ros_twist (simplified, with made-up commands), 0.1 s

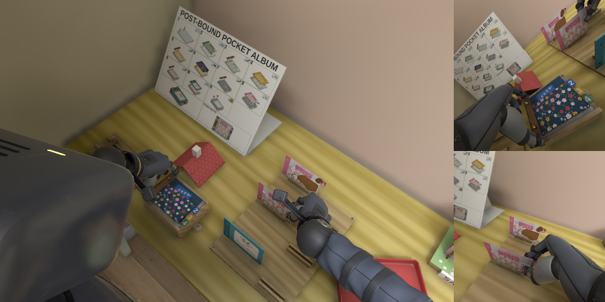R 525 -143 67, 11 41 -90, 97 -26 0, 0, tips 15 38 124, 24 52 125, 7 53 125, -10 40 59, -21 39 53. L 439 187 69, 0 1 -100, -97 26 0, 57, tips 15 2 125, 15 -95 126, 7 -45 63, -10 -43 56, -22 -42 51. Base. Camera 61 -177 896, 54 26 -80, 45 -89 2

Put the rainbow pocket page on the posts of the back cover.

right_twist: {linear: {x: 0.003, y: 0.000, z: 0.007}, angular: {x: 0.00, y: 0.00, z: 0.00}}
right_gripper: {position: 0.000}
right_thumb: {thumb_x: 0.000, thumb_y: 0.000, thumb_z: 0.000}
right_index: {index_x: 0.000, index_y: 0.000, index_z: 0.000}
right_middle: {middle_x: 0.000, middle_y: 0.000, middle_z: 0.000}
right_ring: {ring_x: 0.000, ring_y: 0.000, ring_z: 0.000}
right_little: {little_x: 0.000, little_y: 0.000, little_z: 0.000}
left_twist: {linear: {x: 0.000, y: 0.000, z: 0.000}, angular: {x: 0.00, y: 0.00, z: 0.00}}
left_gripper: {position: 0.042}
left_thumb: {thumb_x: -0.007, thumb_y: 0.039, thumb_z: 0.000}
left_index: {index_x: 0.000, index_y: -0.037, index_z: -0.002}
left_middle: {middle_x: 0.000, middle_y: 0.000, middle_z: 0.000}
left_ring: {ring_x: 0.000, ring_y: 0.000, ring_z: 0.000}
left_little: {little_x: 0.000, little_y: 0.000, little_z: 0.000}
cmd_vel: {linear: {x: 0.000, y: 0.000}, angular: {z: 0.00}}
